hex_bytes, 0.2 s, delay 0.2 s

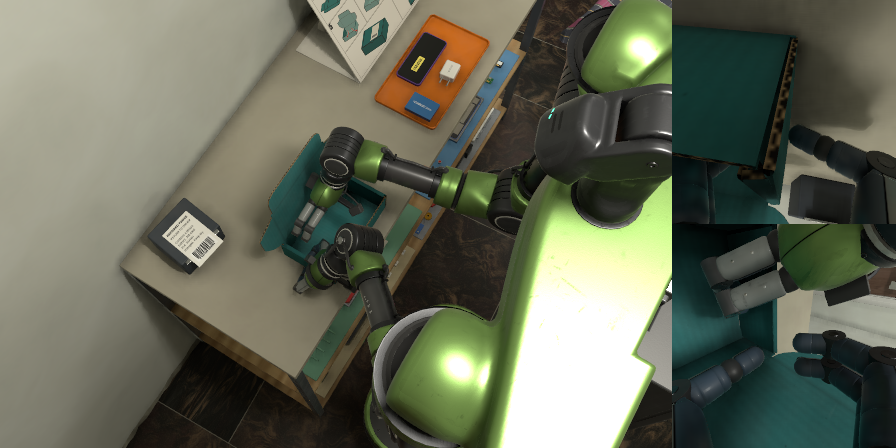R -136 1422 523, -48 62 -62, -23 -77 -59, 24, tips 0 -26 134, 12 16 131, -12 15 131. L -132 1513 484, -33 88 35, -58 11 -81, 10, tips 0 12 128, 12 -15 130, -12 -14 131. Base. Camera 2325, -4 93 36, 100 5 0

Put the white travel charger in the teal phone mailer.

84775170D9307AF82FC558007D87F480082F8008008248007A57BE71E7D58027DEC5480080F8038008008008007FE7F3800800800
